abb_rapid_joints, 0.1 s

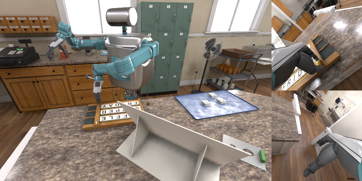R joints 67 72 -29 125 76 -97 42, 421 -342 314, 0 0 -100, 100 0 0, 96, tips 15 -12 123, 21 106 124, 4 106 125. L joints 87 4 -106 103 58 -106 146, 410 31 59, 0 0 -100, -71 -71 0, 10, tips 15 -29 124, 15 -64 125, 6 -45 63. Torso joints 369. Base. Camera 864 675 542, -72 -51 -48, -57 82 -1
T_ROB_R: MoveAbsJ [67.4,72.5,-29.3,125.2,75.6,-96.9,42.4], vmax, fine, tool0;
T_ROB_R: g_MoveTo 96.0;
T_ROB_R: Set_thumb [15.0,-12.0,123.1];
T_ROB_R: Set_index [21.2,105.6,124.3];
T_ROB_R: Set_middle [4.1,106.3,125.3];
T_ROB_L: MoveAbsJ [87.0,4.5,-106.5,102.8,57.8,-106.2,145.8], vmax, fine, tool0;
T_ROB_L: g_MoveTo 9.7;
T_ROB_L: Set_thumb [15.5,-29.4,124.3];
T_ROB_L: Set_index [15.1,-63.6,125.3];
T_ROB_L: Set_middle [6.2,-44.6,62.6];
Set_torso [369.0];
Set_base [0.0,0.0,0.0];

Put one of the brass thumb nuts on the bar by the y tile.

T_ROB_L: MoveAbsJ [87.4,5.3,-107.5,104.8,56.1,-104.5,143.6], vmax, fine, tool0;
T_ROB_L: g_MoveTo 0.0;
T_ROB_L: Set_thumb [16.5,-37.4,122.3];
T_ROB_L: Set_index [16.1,-55.6,123.3];
T_ROB_L: Set_middle [6.2,-44.2,63.2];
Set_base [-0.1,0.1,0.0];
